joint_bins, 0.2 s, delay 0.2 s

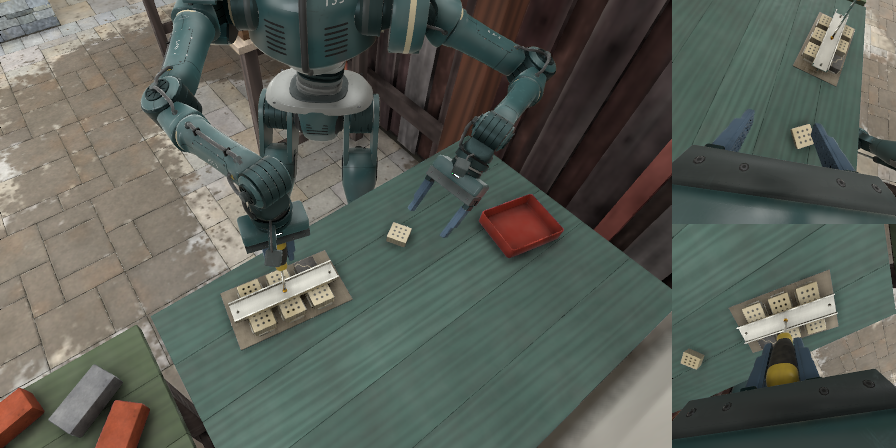R joints 81 2 -72 55 72 -99 -155, 562 -6 167, -1 -1 -100, 42 -91 0, 28. L joints -1 66 -3 122 -101 62 -17, 426 283 135, 44 -45 -78, -72 -70 0, 80. Torso joints 424. Base. Camera 964 131 837, -59 -5 -81, -8 100 0

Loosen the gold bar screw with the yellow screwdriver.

128 128 131 126 126 128 214 0 128 128 129 128 128 128 128 185 128 128 128 128
